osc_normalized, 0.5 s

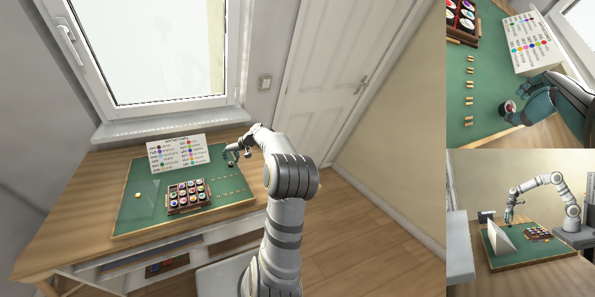R 527 -55 63, 2 2 -100, 70 71 3, 37, tips 13 14 105, 18 64 105, 3 64 106. Base. Camera 22 134 569, 75 -22 -63, -28 -96 0

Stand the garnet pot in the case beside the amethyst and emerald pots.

[0.004, -0.003, -0.019, 0.000, 0.000, 0.000, 0.07, 0.000, 0.000, 0.000, 0.000, 0.000, 0.000, 0.000, 0.000, 0.000, 0.000, 0.000, 0.000]
